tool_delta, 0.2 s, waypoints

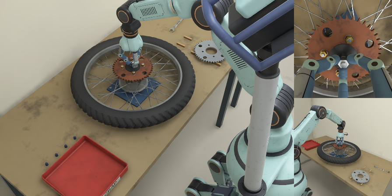R -70 925 1017, 0 100 1, 99 0 -11, 19, tips 0 -16 147, 16 9 147, -16 9 147. Base. Camera 1083, -1 75 66, 100 1 0

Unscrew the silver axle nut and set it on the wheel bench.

R500500500500500500483t500500499i498499500m505497500 B500500500
